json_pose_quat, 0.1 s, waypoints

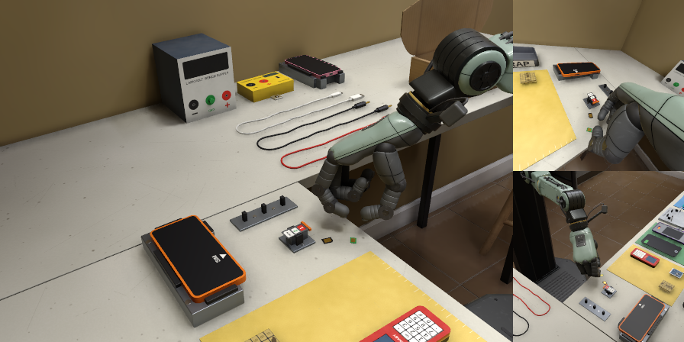R 533 -105 30, 22 21 -95, 66 -75 -1, 5, tips 22 39 129, 24 73 131, 8 53 90, -14 48 80. Camera 893 336 461, -36 -77 -52, -89 46 -6
{"arm": {"position": [0.533, -0.105, 0.030], "rotation": [0.062, -0.924, -0.349, -0.143], "gripper": 0.005, "thumb": [0.022, 0.039, 0.129], "index": [0.024, 0.073, 0.131], "middle": [0.008, 0.053, 0.090], "ring": [-0.014, 0.048, 0.080]}}

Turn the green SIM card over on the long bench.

{"arm": {"position": [0.532, -0.106, 0.027], "rotation": [0.061, -0.924, -0.349, -0.144], "gripper": 0.003, "thumb": [0.022, 0.040, 0.129], "index": [0.023, 0.073, 0.131], "middle": [0.008, 0.053, 0.089], "ring": [-0.014, 0.048, 0.079]}}
